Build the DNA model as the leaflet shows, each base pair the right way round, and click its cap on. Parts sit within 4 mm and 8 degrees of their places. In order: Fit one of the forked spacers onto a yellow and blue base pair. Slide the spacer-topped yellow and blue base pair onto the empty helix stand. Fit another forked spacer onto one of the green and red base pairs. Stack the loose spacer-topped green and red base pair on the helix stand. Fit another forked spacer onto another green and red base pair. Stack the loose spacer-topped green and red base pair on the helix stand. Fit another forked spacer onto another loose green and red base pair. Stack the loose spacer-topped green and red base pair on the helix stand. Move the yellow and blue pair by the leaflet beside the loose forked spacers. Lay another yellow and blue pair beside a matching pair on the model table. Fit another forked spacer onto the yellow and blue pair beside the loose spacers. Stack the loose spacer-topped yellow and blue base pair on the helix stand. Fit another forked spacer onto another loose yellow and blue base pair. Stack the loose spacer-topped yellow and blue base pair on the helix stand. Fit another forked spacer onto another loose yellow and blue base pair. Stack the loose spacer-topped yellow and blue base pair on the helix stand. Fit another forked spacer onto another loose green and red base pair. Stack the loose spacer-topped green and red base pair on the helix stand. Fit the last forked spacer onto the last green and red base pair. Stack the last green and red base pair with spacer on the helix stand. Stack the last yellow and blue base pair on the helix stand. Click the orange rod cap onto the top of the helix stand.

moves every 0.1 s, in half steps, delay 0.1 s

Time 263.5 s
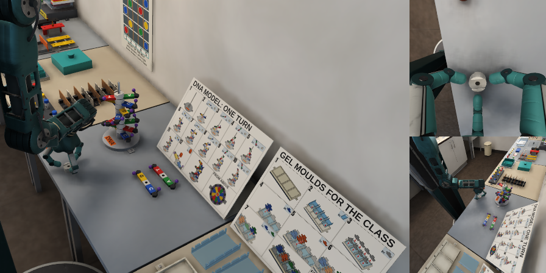C538 R402750518500600500599500510046t500469636i527516636m473516637e401671461

R500508500t500505500i496498500m505497500
Rt500504500i496498500m505497500
Rt500504500i496498500
Rt500503500i496498500m505497500
Rt500499500i499499500m501499499
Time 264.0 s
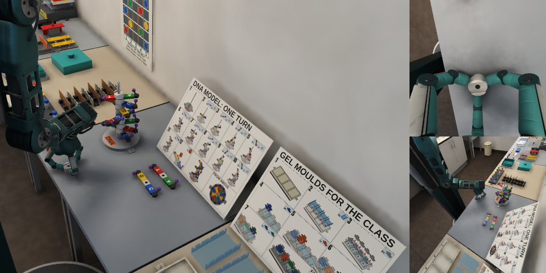C538 R402753518500600500599500510032t500475636i521512637m480511637e401671462

Rt500501498i497498497m504498497
Rt500503497i494497496m506497495
Rt500504497i494496496m506496496
R500498500
R500488500t500503499
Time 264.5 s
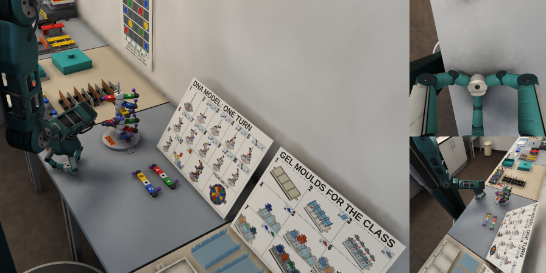C538 R402753518500600500599500510029t500476635i520511636m482510635e401671462

R500474500
R504462499
R514460498500504500500
R534472498500512500500
R556488498500522500500
